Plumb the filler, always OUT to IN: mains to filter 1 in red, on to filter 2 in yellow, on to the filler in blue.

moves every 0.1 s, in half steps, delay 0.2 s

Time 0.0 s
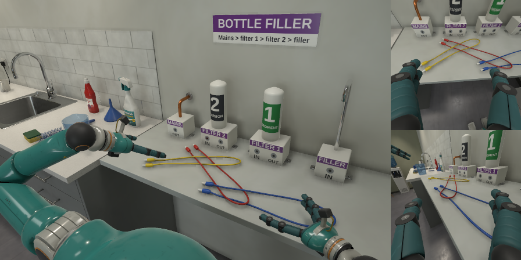C527 R557636389455507589590503544126t500425646i512574647m488574647e600648265 L454609435553556564577501436126t500575645i512426647m488426647e357612397

hold
R500492500e505480497 L499492498
R499474498502500499500e502474499 L499474498502500499500e504486503
R499456498e494480501 L498456496e504472505
R500450500502500499500e488484503 L499448498502500499500e502460499
R500454500e487482504 L500454500e498452492
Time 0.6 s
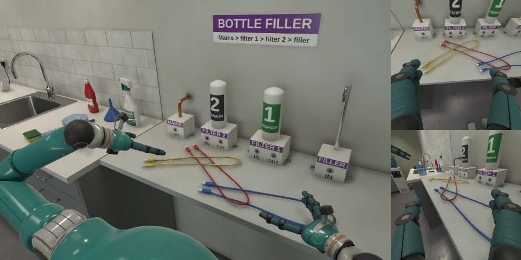C527 R557631388456507589590502544126t500425646i512574647m488574647e600644265 L454604435553555565577501436126t500575645i512426647m488426647e358609398

R500472500498500501500e486486503 L501472502498500501500e497460488
R499494503496500502500e487498502 L502494504496500502500e499480494
R501506502e492506502 L502506504e501498502
L501506502
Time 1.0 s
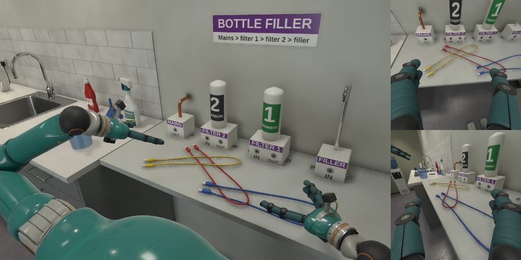C527 R557625389456507589590502544126t500425646i512574647m488574647e597642265 L454597435553556564577501436126t500575645i512426647m488426647e357601396

R500500500
hold
L500498500 E500523
hold
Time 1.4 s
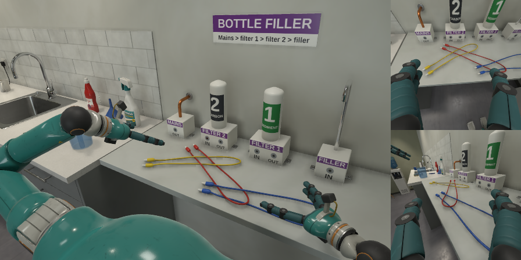C527 R557625389456507589590502544126t500425646i512574647m488574647e597642266 L454598435553556564577501436126t500575645i512426647m488426647e358602396

hold
hold
hold
hold
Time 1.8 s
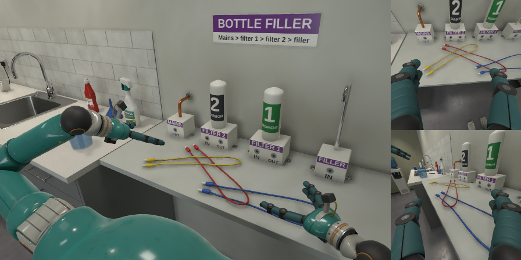C527 R557625389456507589590502544126t500425646i512574647m488574647e597642266 L454598435553556564577501436126t500575645i512426647m488426647e358601396

R512456503t500501500i500499500m500499500 L510500488494504496500t500498500i500502500m500502500
R523412506t500510500i500490500m500490500 L521500479489510492500t500490500i500510500m500510500
R527392509t500512500i500488500m500488500 L525500474487512491500t500488500i500512500m500512500
R527394509t500511499i500489499m500489499 L525502474487512491500t500489500i500511500m500511500
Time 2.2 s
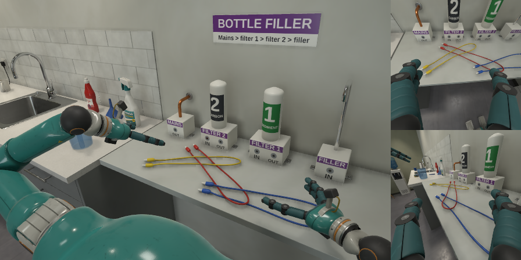C527 R559616389455507589590502544125t500428646i512570647m488570647e600637268 L456598433556556560575497433125t500572646i512430647m488430647e358601397

R526392507t500508499i500490499m500490499 L527500473486512489500t500492500i500511500m500511500
R526392507t500506500i500489500m500489500 L527500473486512489500t500494500i500511500m500511500
R526394507t500506500i500488500m500488500 L525500474487512491500t500495500i500511500m500511500
R526402507t500506500i500488500m500488500 L524502475488510490500t500494500i500511500m500511500
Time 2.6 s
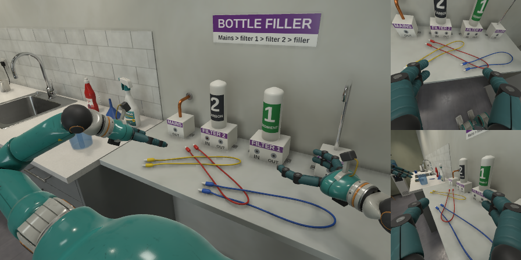C527 R565590391455508589590502545095t500442646i512554647m488554647e607625275 L463598426566558548567483428095t500558646i512446647m488446647e359602398

R515438504t500507500i500488500m500488500 L515500486492506493500t500493500i500511500m500511500
R505478502t500508500i500488500m500488500 Lt500492500i500511500m500511500
Rt500509500i500488500m500488500 Lt500492500i500511500m500511500
Rt500509500i500488500m500488500 L500500500t500491500i500512500m500512500
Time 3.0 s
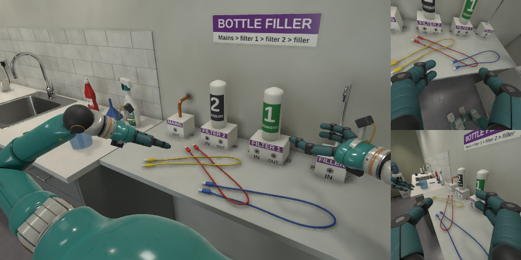C527 R568579391455508589590502545075t500449646i512541647m488541647e610617279 L465598424570558542563477426077t500551646i512458647m488458647e360602399

Rt500509500i500488500m500488500 Lt500491500i500512500m500512500
R500500500t500509500i500488500m500488500 Lt500491500i500512500m500512500
Rt500511500i500489500m500489500 Lt500489500i500513500m500513500
R498502501t500512500i500495500m500495500 Lt500488500i500506500m500506500
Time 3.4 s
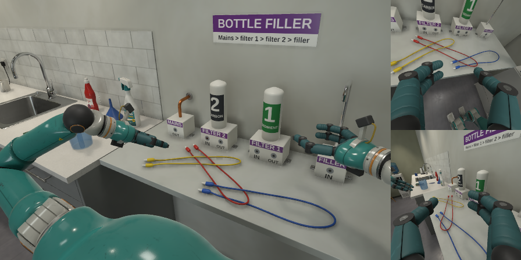C527 R568579392456507589590502544047t500461646i512525647m488525647e610617279 L465598424570557542563477426049t500539646i512473647m488473647e360602399

R495506503499498494500t500512500i500496500m500496500 Lt500488500i500506500m500506500
R490514507501496484500t500512500 Lt500487499
R484522512501494475500t500506498i500493498m500493498 Lt500493498i500508498m500508498
R478530515501492466500t500502500i500499500m500499500e506488522 Lt500497500i500501500m500501500
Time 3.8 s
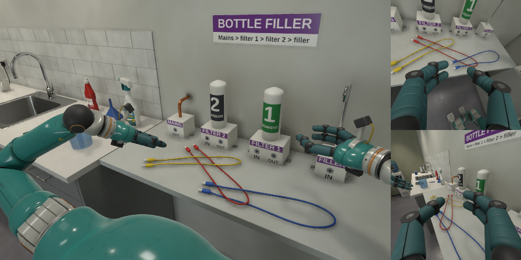C527 R566582393455510589589495546027t500476646i512520647m488520647e611616280 L465598424570557542563477426027t500525646i512480647m488480647e360602399

R475536517503490456500t500504499i500497499m500497499e506486526 Lt500495499i500503499m500503499
R474544519503488447500t500514495i500491497m500491497e508484530 Lt500487496i500508497m500508497
R475550521504486440500t500501500i500501500m500501500e508474530 Lt500498500i500498500m500498500
R477556520503484434500t500498501i500504501m500504501e508474534
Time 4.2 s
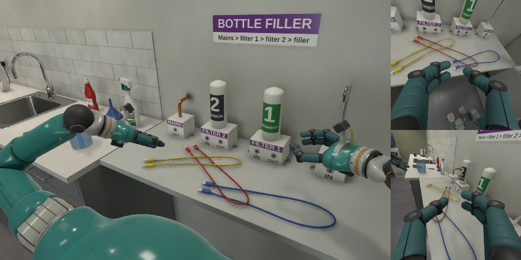C527 R562589396454522586580470551017t500481644i512516645m488516645e612613285 L465598424570557543563477426017t500518644i512485646m488485646e360602399

R482556518505480428500t500495503i500506502m500506502e507470532
R489560514504476422500e505464533
R497562512504474418500
R507558510504472416500
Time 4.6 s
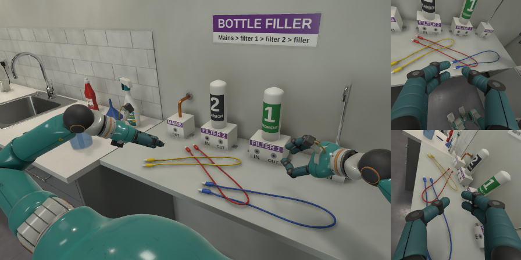C527 R558604400461546580539430560022t500480645i512519646m488519646e613607292 L465598424570558542563477426022t500520645i512481646m488481646e360602399

R517554507501472415500e502458526
R528548502501470415500e499452516
R538544499499470416500e496456515
R543538497496470419500e495460513
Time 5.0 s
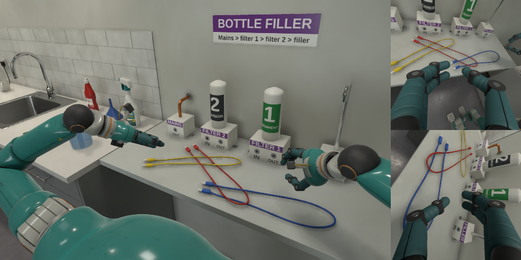C527 R563615401481564574478424561022t500480645i512519646m488519646e614598297 L465598424570558542563477426022t500520645i512481646m488481646e360602399

R548526494494472423500e495460512
R554522492491474427500e496466506
R555514489489476432500e496470500
R554508487488478439500e493470499
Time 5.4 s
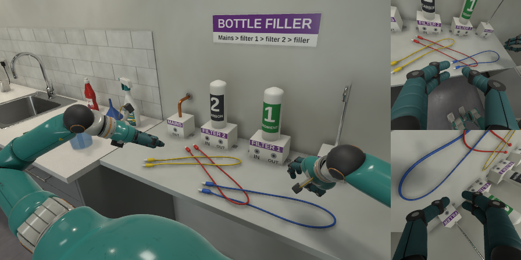C527 R575621400506573568430454555022t500480645i512519646m488519646e613590299 L465598424570558542563477426022t500520645i512481646m488481646e360602399

R551504486486480444500e496474495
R545504487485482452500e496480497
R539500488488486461500e495484498
R532496489491490469500e496486495
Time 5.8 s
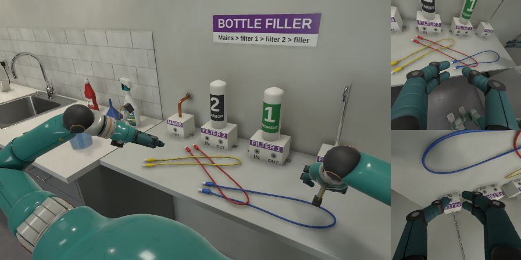C527 R585622397523573564413487547022t500480645i512519646m488519646e612584298 L465598424570558542563477426022t500520645i512481646m488481646e360602399

R524498490493494477500e496488497
R517498494495496485500
R508500498496498493500 L500502500
hold
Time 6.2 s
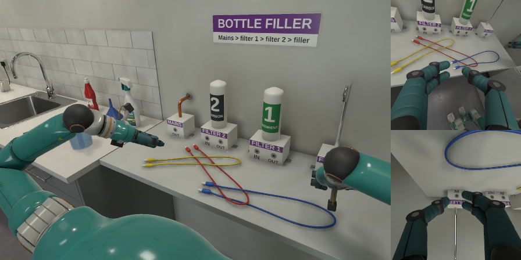C527 R591622395533572561410506542022t500480645i512519646m488519646e611582297 L465598424570558542563477426022t500520645i512481646m488481646e360602399

R500500500
R500500500500500500500
R500500500
hold
L503500496497502499500
L510502488495506498500
L519502480491510495500e501494502
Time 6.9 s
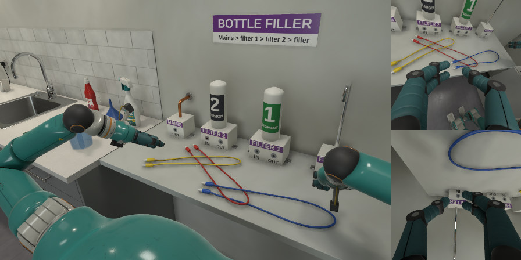C527 R591622395534572561410507542022t500480645i512519646m488519646e611582297 L465598424570558542563477426022t500520645i512481646m488481646e360602399

L526500472487512491500e501494502
L531498463480516487500e504496503
L536496456474520484500e505502506
L540490449471522481500e506500508
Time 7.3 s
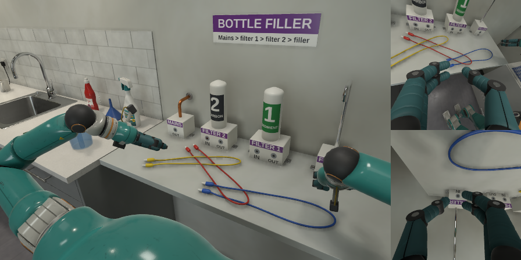C527 R591622395534572561410507542022t500480645i512519646m488519646e611582297 L471598417577557529554466423022t500520645i512481646m488481646e360601400

L543484441464522477500e505496506
L544472439459522475500e507494510
L542462440455520471500e508492507
L540452445449518469500e510496511
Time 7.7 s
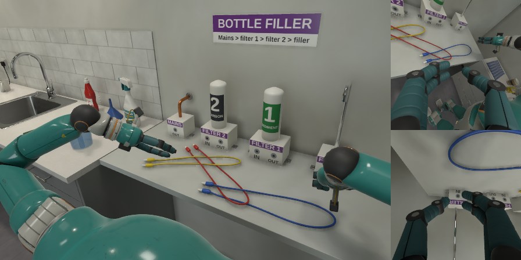C527 R591621395534572561410507542022t500480645i512519646m488519646e611582297 L480594404588548502535439429022t500520645i512481646m488481646e362600401

L538440455444514467500e511496513
L534432470439508465500e507496510
L531424490434502465500e506492508
L526422512430496465500e511492508
